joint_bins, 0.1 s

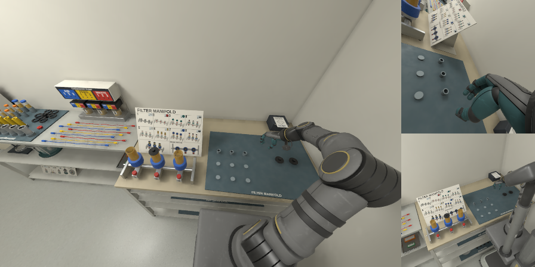R joints 53 32 30 95 27 46 -86, 509 -135 981, 0 1 -100, 77 64 0, 29, tips 12 19 104, 18 60 106, 3 60 106. Torso joints 578. Base. Camera 19 167 1551, 68 8 -73, 11 -99 0

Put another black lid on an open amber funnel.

128 139 123 115 126 129 130 91 128 128 128 128 128 128 128 128 128 128 128 128 128
